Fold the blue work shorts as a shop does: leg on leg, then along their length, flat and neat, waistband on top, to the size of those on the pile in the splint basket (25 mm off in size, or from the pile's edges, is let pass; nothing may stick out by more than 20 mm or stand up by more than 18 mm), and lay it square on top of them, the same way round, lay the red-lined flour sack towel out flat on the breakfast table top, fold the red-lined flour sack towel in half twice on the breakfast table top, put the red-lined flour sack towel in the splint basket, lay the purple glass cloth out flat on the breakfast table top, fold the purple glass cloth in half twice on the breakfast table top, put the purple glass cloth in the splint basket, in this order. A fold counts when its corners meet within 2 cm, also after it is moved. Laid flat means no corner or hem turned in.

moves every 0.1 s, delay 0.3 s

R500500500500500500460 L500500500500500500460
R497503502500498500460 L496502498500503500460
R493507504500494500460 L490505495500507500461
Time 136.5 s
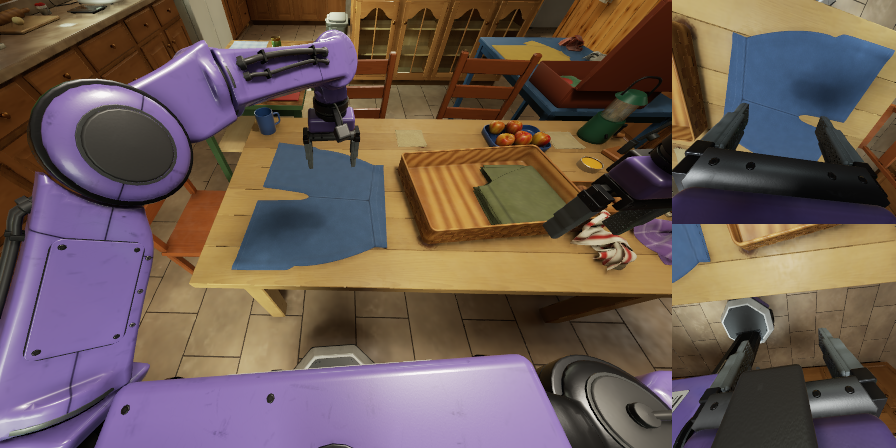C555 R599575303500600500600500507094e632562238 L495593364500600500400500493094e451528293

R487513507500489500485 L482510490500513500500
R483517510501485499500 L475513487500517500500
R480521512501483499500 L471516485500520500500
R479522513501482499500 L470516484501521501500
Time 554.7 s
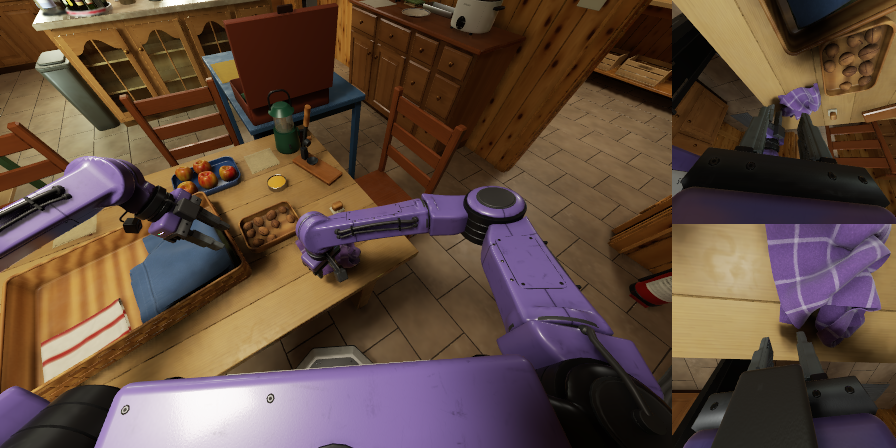C555 R489656318504600503569495572036e569581315 L430611319552585504497498600041e365562244

R500500500
R500500500500500500500
hold
hold
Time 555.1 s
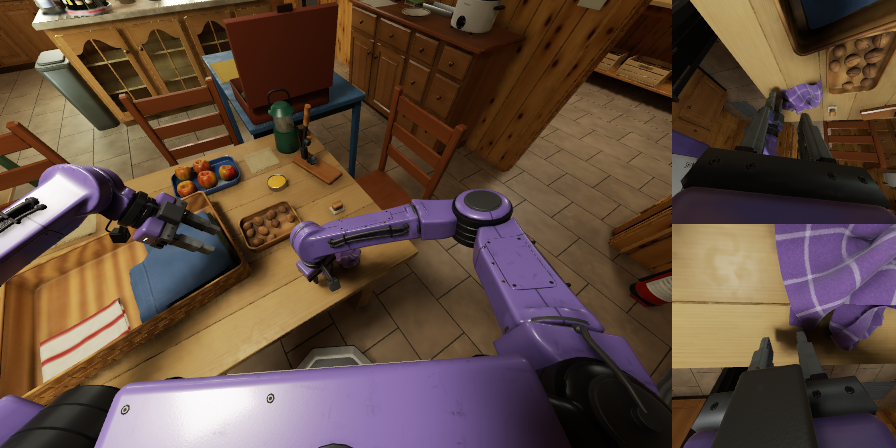C555 R486659316504600504572494570036e565583315 L428610317558581504493500600041e364569237

R500503500
R500506501
R499510502
R499512503
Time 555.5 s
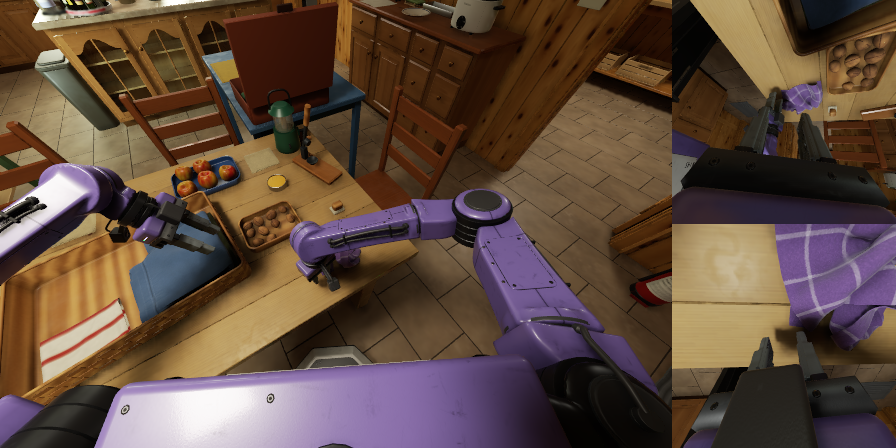C555 R486660316504600504572494570036e565583315 L428610317558582504493500600041e364569237

R499514503e496510498
R499514503e499512497
R500512504
R501510507
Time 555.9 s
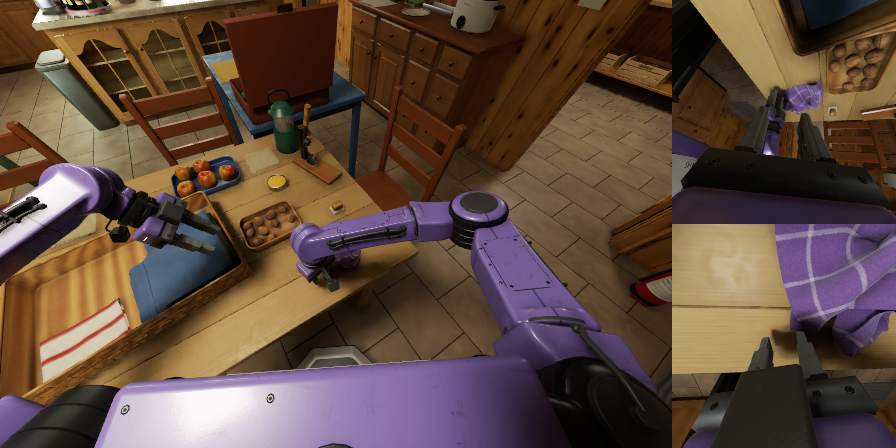C555 R486662317504600504572494570036e564585314 L428610317558582504493500600041e364569237

R503506510
R503503513
R503501511
R503500508
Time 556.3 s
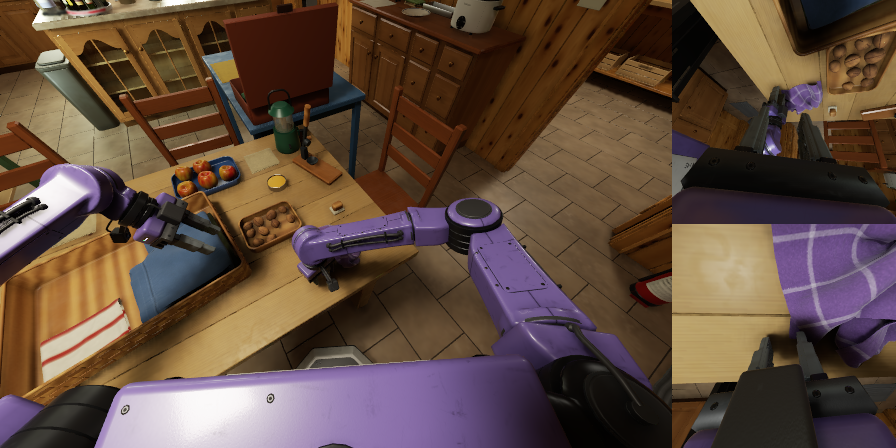C555 R486667319504600504572494570036e564588314 L428610317558582504493500600041e364569237

R502500504
hold
hold
R500500500
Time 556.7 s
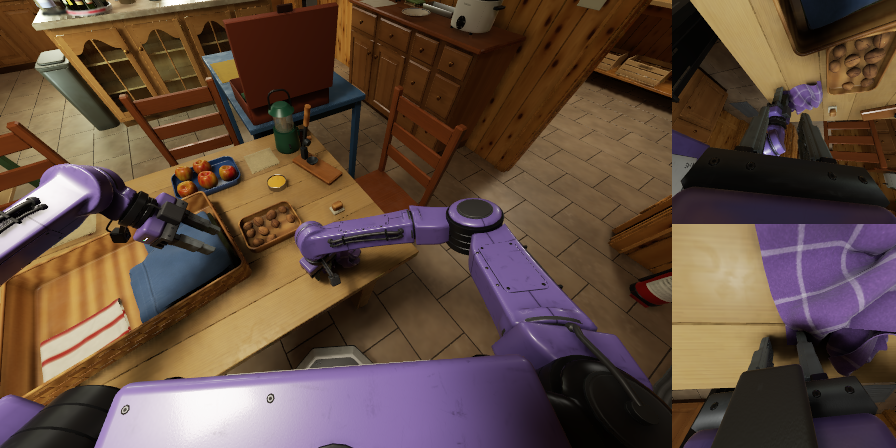C555 R487668322504600504572494570036e565588313 L428610317558582504493500600041e364569237

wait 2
R502500500
R503500500
R505500501
R506500502
R507500503
R506500504
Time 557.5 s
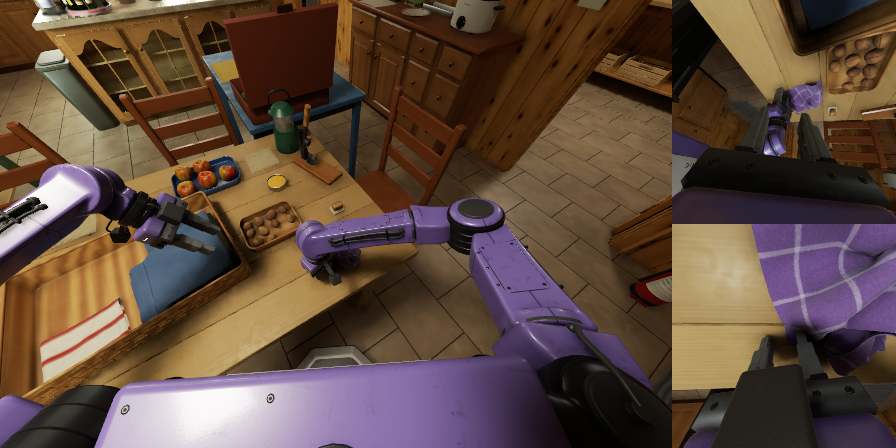C555 R488668323504600504572494570036e565588314 L428610317558582504493500600041e364569237

R505500503
R503500502
R502500501
hold
